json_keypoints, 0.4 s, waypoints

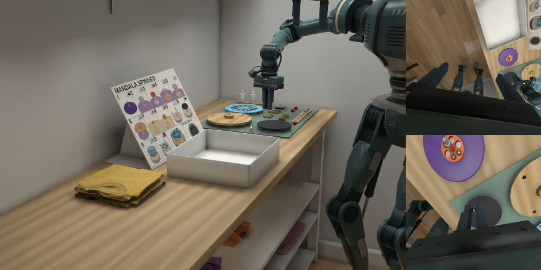R 350 -348 116, 5 4 -100, 31 -95 -2, 12. L 507 51 478, 0 0 -100, 0 -100 0, 110. Base. Camera 1766 1500 668, -50 -82 -28, -86 52 0
{"right": {"points": [344.5, -352.1, 235.8, 345.3, -332.5, 116.4, 355.0, -362.5, 115.7]}, "left": {"points": [506.3, 50.9, 598.2, 506.5, -14.1, 478.2, 506.5, 115.9, 478.2]}, "base": [0.0, 0.0, 0.000]}

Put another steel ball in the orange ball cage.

{"right": {"points": [492.6, -282.1, 223.4, 494.4, -272.6, 103.3, 492.8, -292.5, 103.4]}, "left": {"points": [506.3, 51.0, 597.8, 506.4, -14.0, 477.8, 506.4, 116.0, 477.8]}, "base": [0.1, 0.1, 0.000]}
